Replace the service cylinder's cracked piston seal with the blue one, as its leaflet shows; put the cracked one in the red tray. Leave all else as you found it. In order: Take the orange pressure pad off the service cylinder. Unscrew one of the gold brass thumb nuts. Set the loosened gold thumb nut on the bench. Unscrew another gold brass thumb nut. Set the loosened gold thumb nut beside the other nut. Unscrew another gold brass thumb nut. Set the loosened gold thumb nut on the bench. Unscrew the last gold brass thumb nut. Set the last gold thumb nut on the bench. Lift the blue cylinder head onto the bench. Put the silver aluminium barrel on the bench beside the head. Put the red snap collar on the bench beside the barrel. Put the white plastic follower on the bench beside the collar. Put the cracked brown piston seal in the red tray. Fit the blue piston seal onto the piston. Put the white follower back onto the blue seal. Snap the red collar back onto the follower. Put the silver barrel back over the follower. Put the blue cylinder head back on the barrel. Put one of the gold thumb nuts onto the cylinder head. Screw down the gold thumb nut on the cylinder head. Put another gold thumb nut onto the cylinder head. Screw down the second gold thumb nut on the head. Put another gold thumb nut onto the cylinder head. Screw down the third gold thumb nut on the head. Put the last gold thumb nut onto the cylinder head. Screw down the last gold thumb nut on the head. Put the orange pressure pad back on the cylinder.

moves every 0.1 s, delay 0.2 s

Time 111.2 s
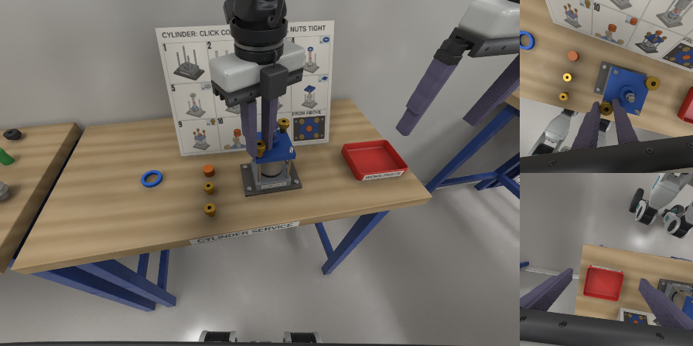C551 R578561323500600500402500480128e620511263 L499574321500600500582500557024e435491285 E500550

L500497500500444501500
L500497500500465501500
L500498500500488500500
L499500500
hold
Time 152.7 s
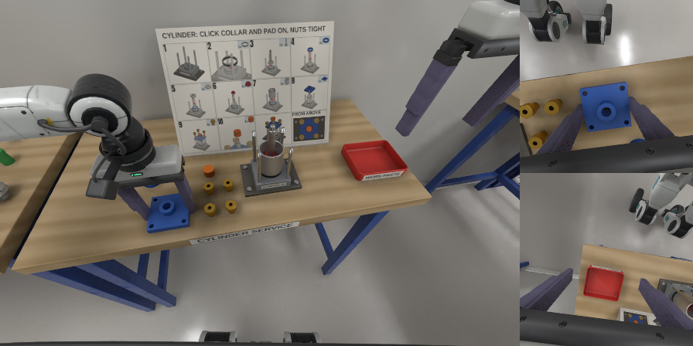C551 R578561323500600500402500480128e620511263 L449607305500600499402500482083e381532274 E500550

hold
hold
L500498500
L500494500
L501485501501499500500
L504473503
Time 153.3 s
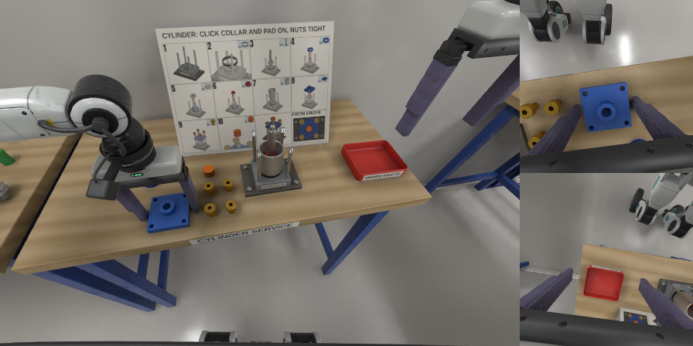C551 R578561323500600500402500480128e620511263 L449607305500600499402500482100e381532274 E500550

L511463505500500500474
L518457508e515478512
L525455511e523476517
L529457514e528477519
L532461515e532480520
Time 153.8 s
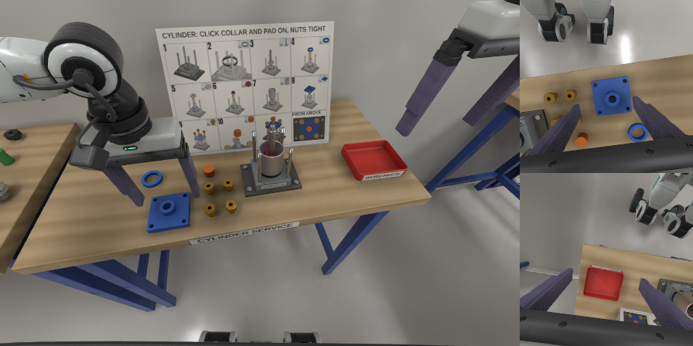C551 R578561323500600500402500480128e620511263 L453591307500600500402500481092e385525277 E500550

L535463516e535480519
L538466517e538480517
L540469519
L542474520
L545479521
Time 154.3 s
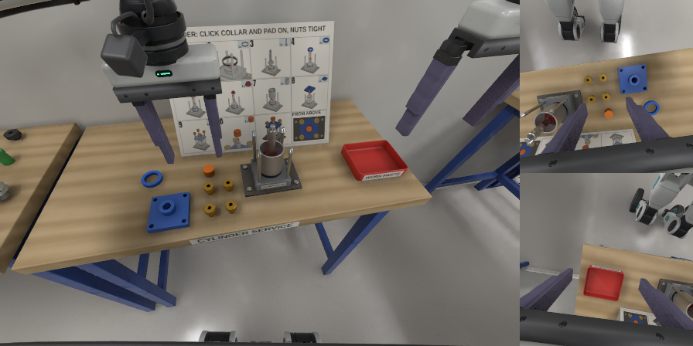C551 R578561323500600500402500480128e620511263 L471570316500600500402499481074e403513287 E500550

L545488521
L543500520
L537515517
L529529515501500499500
L520539511
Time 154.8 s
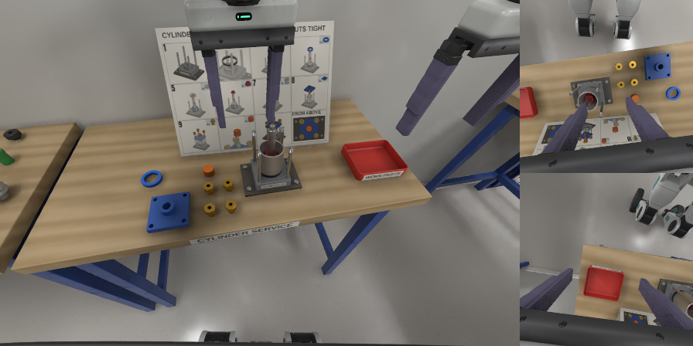C551 R578561323500600500402500480128e620511263 L495561326499600499402499481074e430508294 E500550

L511544506
L505543503e499517505
L501538501
L500529500
L499519500
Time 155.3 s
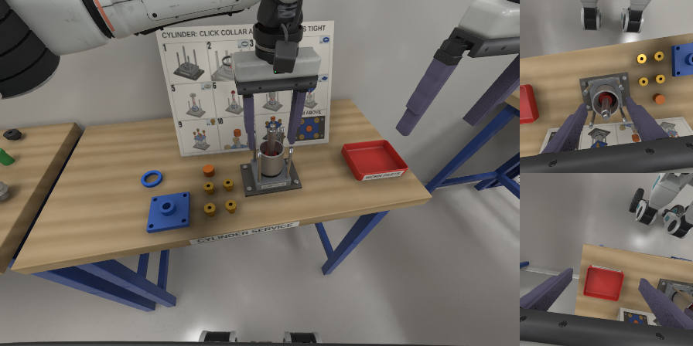C551 R578561323500600500402500480128e620511263 L505580331500600499402500481074e438518298 E500550

L500509500
L500504500
hold
hold
L500500500500500500460
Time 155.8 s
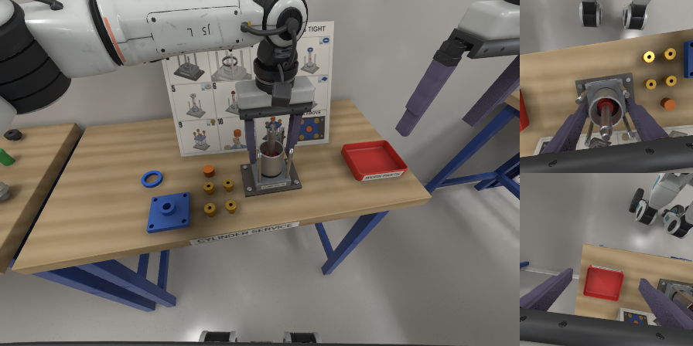C551 R578561323500600500402500480128e620511263 L505590331500600500402500481074e437522299 E500550

L500500500500500500460
L500500500500500500460
hold
L500500500500500500460
L500500500500500500490
L500500500500500500490
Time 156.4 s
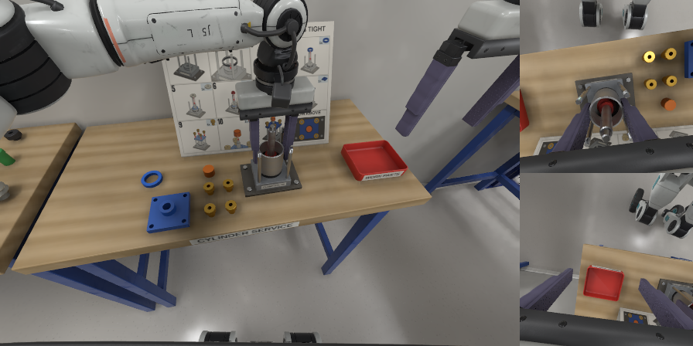C551 R578561323500600500402500480128e620511263 L505590331500600500402500481056e437522299 E500550

L500500500500500500490
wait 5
L500492500
L500482500
L500469500
L500460500
L500455500
L500454500
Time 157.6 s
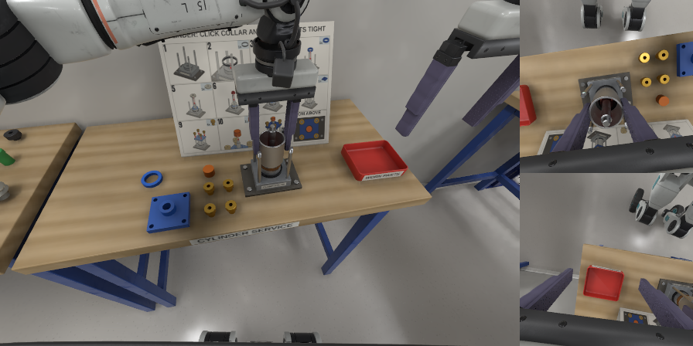C551 R578561323500600500402500480128e620511263 L505580331500600500402500481056e437519298 E500550

L499456500
L499460499
L494469498
L486480496
L472491491
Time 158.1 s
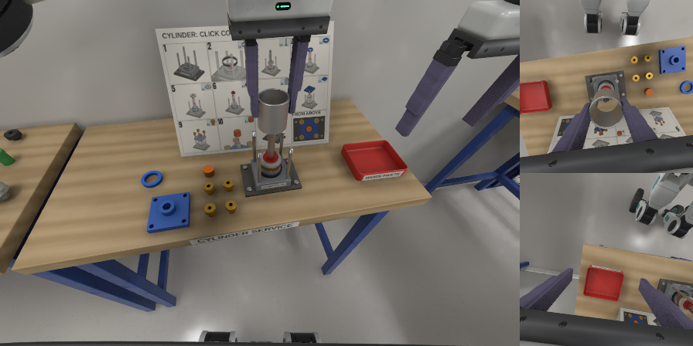C551 R578561323500600500402500480128e620511263 L504557331500600500402500481056e441508295 E500550

L461499487
L454507484e449502493
L452514483
L452518483
L453520483
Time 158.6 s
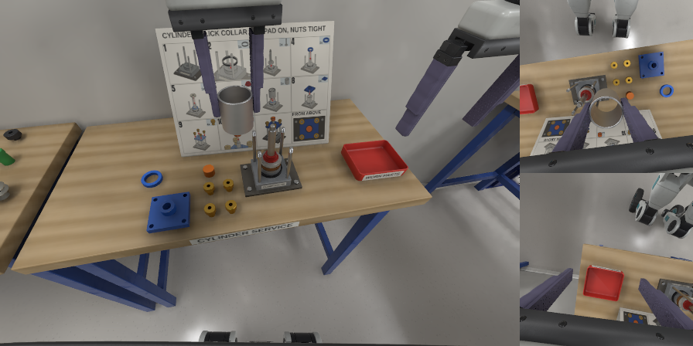C551 R578561323500600500402500480128e620511263 L486555325500600501402501481056e423506292 E500550

L454521483
L454523483
L455525484e459515477
L456526485
L457527485
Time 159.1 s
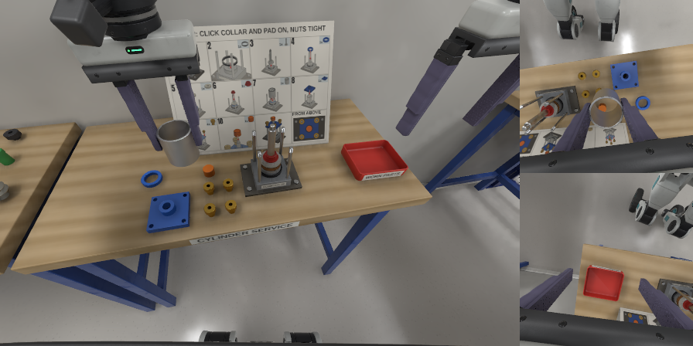C551 R578561323500600500402500480128e620511263 L461567315501600501402501481056e397514284 E500550

L457528485
L459530485
L461531486
L466532488
L472531490
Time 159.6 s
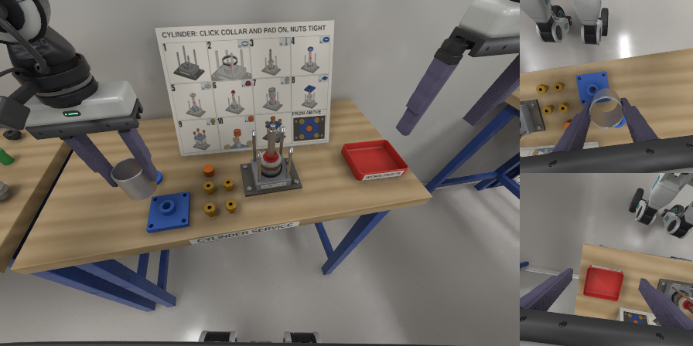C551 R578561323500600500402500480128e620511263 L440581308501600500402501481056e377524268 E500550

L480528493
L489524496e494506489
L495517499e498503496
L499510500e499502499
L500505500
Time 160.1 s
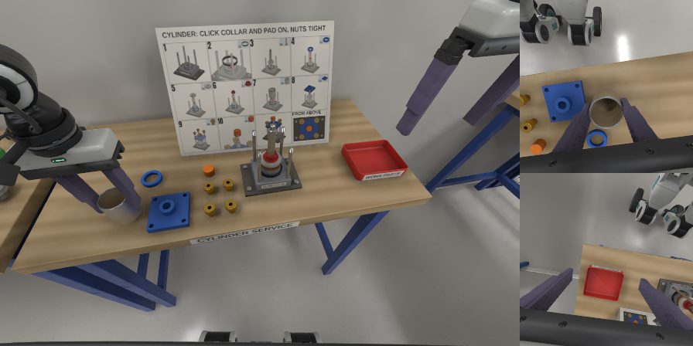C551 R578561323500600500402500480128e620511263 L426598303500600500402500481056e369532256 E500550

hold
hold
hold
L500501500500500500518
hold
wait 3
